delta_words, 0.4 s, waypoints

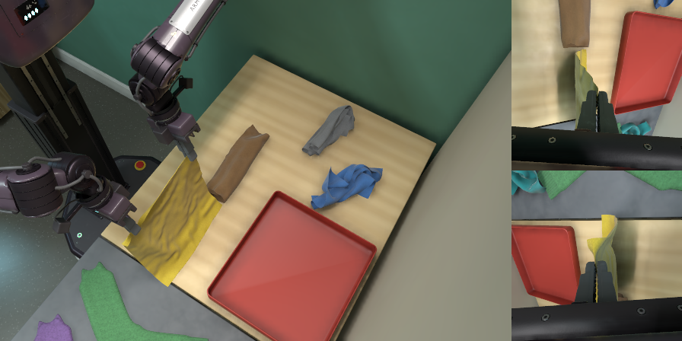R -248 931 368, 36 92 -17, -78 40 48, 2. L -135 919 548, 31 92 -25, 78 -40 -49, 2. Base. Camera 1957, 2 88 48, 100 -2 0

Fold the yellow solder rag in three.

R left 14 down 2 away 8 tipaway 1 tipleft 1 close 2 L left 14 down 1 away 9 tipaway 1 tipleft 1 close 2 B500500500
